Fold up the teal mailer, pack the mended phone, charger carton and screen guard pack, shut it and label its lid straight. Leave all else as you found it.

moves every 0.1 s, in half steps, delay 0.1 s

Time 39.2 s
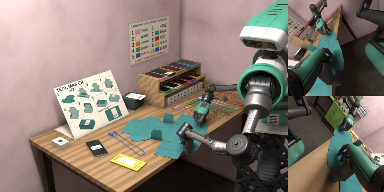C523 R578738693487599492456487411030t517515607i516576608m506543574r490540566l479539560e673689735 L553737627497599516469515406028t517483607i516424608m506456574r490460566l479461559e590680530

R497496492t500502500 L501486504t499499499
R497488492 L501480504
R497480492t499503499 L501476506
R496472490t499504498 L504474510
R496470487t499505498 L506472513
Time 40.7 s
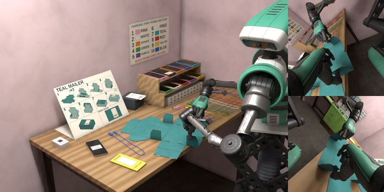C523 R572724679486599491456486411017t516526604i517572608m506543574r490540566l479539560e664691733 L558723641497599516469514406025t516481606i516427608m506456574r490460566l479461559e585683536

R489528471492496501500t502507503i501488500 L509518529506498497500i502512500
R489526473487496504500t500496501i500500499 L509522529511498496500t500498500i500500499r500500499
R492522475485496507500t500497500i500502499m500500498r500500499l500501499 L511524527515498495500t501492498i501501497m500500498r500500498l500500498
R494524475483498507500t500498499i500500498m500500497r500500498l500501498 L510524523515498495500t501495499i500498498m500500497r500500497
R495528481485498507500t501504499i501496499r500500497 L509528517515500493500t501495500i500502500m500500497r500500497l500500498
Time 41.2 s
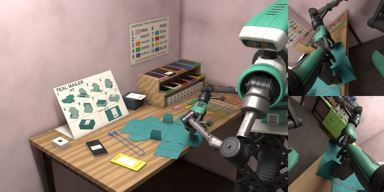C523 R570730672484597481459476412013t517527606i518566607m506543572r490540565l479539559e664695728 L561728648500597524471524407016t517477605i518435606m506456573r490460564l479461558e588688540

R494530487487498506500m500500498r500501498l500500498 L506532513513500496500t501497500m500500498
R497530492490500504500t500504500i500497500r500501498 L503532508510500496500t500496500i500503500m500500498l500499499
R499526496494500501500t500504500i500497500m500500498l500500499 L503528504t501495499i501504499r500499499
R500516498t500504499i500496499l500500499 L502516500t501495499i501505499r500499499l501500499
Rt501505499i501495499r499500499l500500499 Lt501495500i501505499m500500499r500499498l501500499
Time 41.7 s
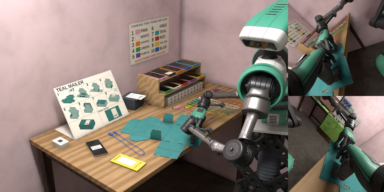C523 R569736669481595474461469414005t517532605i518560606m507543569r490541562l478540556e665697725 L561734650503595531472530409009t517471604i519440606m506456570r490459562l478460556e591690541

Rt501506498i501495498m500500499r499500498l501500499 Lt501494499i500505499m500500499
Rt501507498i501495499l501501499 Lt501494499i500505499m500500499l500500499
Rt501507498i500496499m500501498l500501498 Lt502493499i501505499m500500499
R503490508t500498502i499505503m500500505r500499505l500499504 L499494496t502493499i501504499m500500498r500500499l500500499
R508466521t500495504 L493468483t501500502i499494503m500499504r499500504l500500503
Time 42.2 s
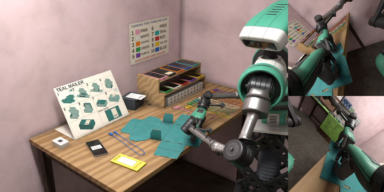C523 R569736670482595474461469414000t518539603i519555605m507544569r490541561l478540556e665697726 L561734650503595530472530409000t518463604i520447604m507456568r490459561l479460555e591690541

R513444540502500500500t500488504i499510502 L484444466500500500500t500508503i498488503
R513434555506500499500t499484503i498512501m500500502 L473432452496500503500t498516503i497483502m500500506
R514436567510500496500t499483501i498515500 L464434441490500504500t498517501i497483500r500500502l500500502
R512438579513500494500t498490500 L454434433487498504500t497511500i498488500
R499460591513502494500t498496499 L437458432485498505500t499506500
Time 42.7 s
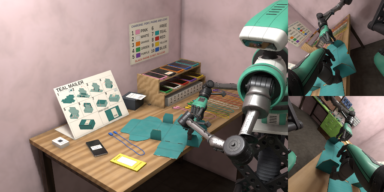C523 R572721684483596480460475412026t517518608i516574607m507543574r490540566l478539559e668689735 L554719637501597526472525407025t516481607i516425607m507456574r490459565l478460559e587679532

R480498599511502496500t499499499 L420496437489500504500t500502500r500501501l501501500
R465532601508500497500t500500499 L407528443492500501500l501501500
R459544602506500497500 L403540446494500501500
R459544602506500497500 L401542444492500503500
R461542602508502499500 L403540444492500503500
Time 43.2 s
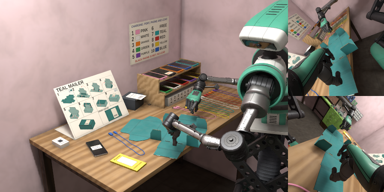C523 R565726710486598486458482411027t516518606i516576607m507543574r490540566l478539559e662686738 L532724622498598518472517406028t516483607i516423607m507456574r490460566l479461559e582678534

R466546585508500499500 L419544453
R477554557 L446552471496498503500
R488554526 L473556484
R495544509 L491544493
R498528502 L500528498
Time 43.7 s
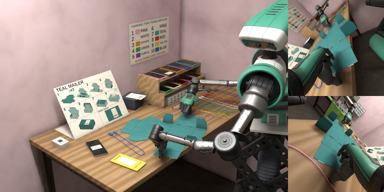C523 R560738723487599489459484410027t516518606i516576607m507543574r490540566l478539559e654687736 L519736615497599516472515405028t516483607i516423607m507456574r490460566l479461559e579682540

R502516500502502500500 L502514500
hold
Rt501498501
hold
Rt502497501 L500506502t501501500
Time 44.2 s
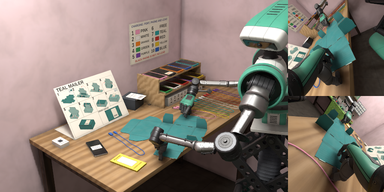C523 R560738723487599491458486411026t515519606i516576607m507543574r490540566l478539559e654687736 L519737615496599515472514405027t516482606i516423607m507456574r490460566l479461559e579682540

R503510491 L503504506
R504508485 L504502511
R501508482t502497501 L507502515
R499508480 L507504517
hold
L503502506
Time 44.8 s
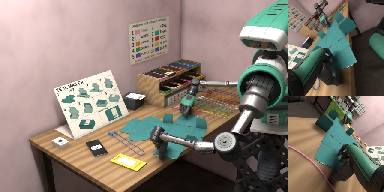C523 R560738721487599491458486410029t515515607i516576607m507543574r490540566l478539559e655688736 L520736617496599515472513405028t516483606i516423607m507456574r490460566l479461559e579682541

R501504492t503501500 L503498506t501500500
R501498492 L503490506
R500490490t503502500 L503482506
R500482490t502503499 L503478508
R500474488 L506474509t500498499
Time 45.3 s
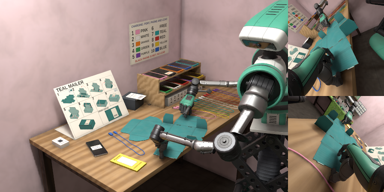C523 R560737720487599491458486410030t518514608i516576607m507543574r490540566l478539559e655687736 L520734618496599515472514405030t517485607i516423607m507456574r490460566l479461559e579682540

R498472486t500504498 L506474513t500497498
R497472482t500505498 L507472517t500496498
R494474479t499506497 L507474519t499495498
R494474475t499506497 L510474523
R491476471t499506497 L511476527t499494497
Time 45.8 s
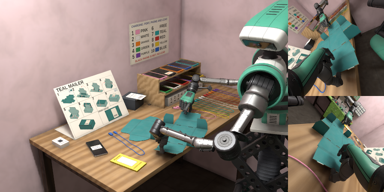C523 R560730719487599491457486411030t518515608i516576607m507543574r490540566l478539559e655686737 L521728619496599515472513405031t517485608i516423607m507456574r490460566l479461559e578680539

R491480469t499506497 L511480529
R491488469t499505498 L511488527t499495498
R496506487t499504498 L504506510
R503522508 L496520490t499498499
R508532521 L490530477
